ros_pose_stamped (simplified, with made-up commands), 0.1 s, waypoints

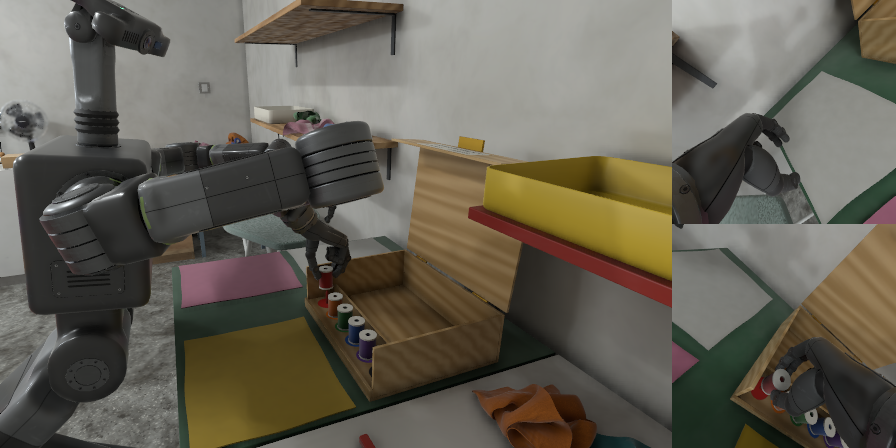R 436 -28 97, 0 0 -100, 100 9 0, 24, tips 15 25 124, 24 64 126, 7 63 125, -10 43 56, -22 42 51. L 529 312 108, 0 0 -100, -98 17 0, 49, tips 15 -15 125, 24 -79 125, 6 -79 125, -10 -40 66, -22 -39 60. Base. Camera 147 -816 492, 35 88 -32, 93 -37 -1
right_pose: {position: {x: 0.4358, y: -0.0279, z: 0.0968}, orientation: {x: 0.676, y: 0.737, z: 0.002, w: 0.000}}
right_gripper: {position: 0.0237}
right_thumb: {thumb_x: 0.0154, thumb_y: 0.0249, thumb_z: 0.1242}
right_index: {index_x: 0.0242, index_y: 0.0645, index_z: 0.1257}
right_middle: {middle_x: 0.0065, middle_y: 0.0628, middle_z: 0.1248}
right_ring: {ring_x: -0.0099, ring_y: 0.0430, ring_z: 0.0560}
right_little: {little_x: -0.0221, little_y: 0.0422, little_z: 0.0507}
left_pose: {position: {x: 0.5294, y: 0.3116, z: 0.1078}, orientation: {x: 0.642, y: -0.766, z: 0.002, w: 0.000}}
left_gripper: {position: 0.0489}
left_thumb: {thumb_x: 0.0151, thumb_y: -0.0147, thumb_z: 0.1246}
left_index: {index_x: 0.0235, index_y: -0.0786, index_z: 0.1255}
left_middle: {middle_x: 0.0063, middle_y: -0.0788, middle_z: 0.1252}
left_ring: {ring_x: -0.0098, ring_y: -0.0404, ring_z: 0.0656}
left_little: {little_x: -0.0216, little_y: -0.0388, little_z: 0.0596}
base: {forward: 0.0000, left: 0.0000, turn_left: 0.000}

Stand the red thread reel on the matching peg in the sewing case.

right_pose: {position: {x: 0.4363, y: -0.0279, z: 0.0958}, orientation: {x: 0.676, y: 0.737, z: 0.002, w: 0.000}}
right_gripper: {position: 0.0087}
right_thumb: {thumb_x: 0.0176, thumb_y: 0.0378, thumb_z: 0.1213}
right_index: {index_x: 0.0226, index_y: 0.0557, index_z: 0.1231}
right_middle: {middle_x: 0.0063, middle_y: 0.0595, middle_z: 0.1235}
right_ring: {ring_x: -0.0100, ring_y: 0.0432, ring_z: 0.0559}
right_little: {little_x: -0.0218, little_y: 0.0422, little_z: 0.0507}
left_pose: {position: {x: 0.5296, y: 0.3116, z: 0.1076}, orientation: {x: 0.642, y: -0.766, z: 0.002, w: 0.000}}
left_gripper: {position: 0.0491}
left_thumb: {thumb_x: 0.0152, thumb_y: -0.0147, thumb_z: 0.1246}
left_index: {index_x: 0.0240, index_y: -0.0787, index_z: 0.1255}
left_middle: {middle_x: 0.0063, middle_y: -0.0791, middle_z: 0.1252}
left_ring: {ring_x: -0.0099, ring_y: -0.0409, ring_z: 0.0651}
left_little: {little_x: -0.0214, little_y: -0.0388, little_z: 0.0598}
base: {forward: 0.0006, left: 0.0006, turn_left: 0.000}
